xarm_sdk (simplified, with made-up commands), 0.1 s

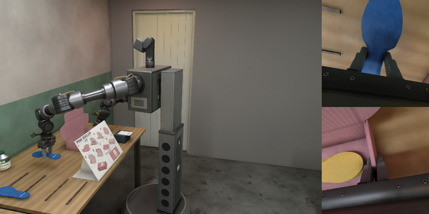R 573 -14 45, 50 8 -86, 16 -99 0, 8. L 544 492 78, 8 2 -100, 15 -99 0, 41. Base. Camera -652 1495 816, 37 -89 -28, -92 -39 1
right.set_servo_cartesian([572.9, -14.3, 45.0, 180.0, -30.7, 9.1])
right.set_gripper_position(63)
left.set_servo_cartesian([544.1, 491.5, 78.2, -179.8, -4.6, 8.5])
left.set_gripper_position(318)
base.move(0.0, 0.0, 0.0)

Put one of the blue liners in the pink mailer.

right.set_servo_cartesian([573.1, -14.3, 44.0, 179.9, -30.2, 9.2])
right.set_gripper_position(0)
left.set_servo_cartesian([530.9, 473.7, 85.8, -179.7, -4.1, -2.5])
left.set_gripper_position(303)
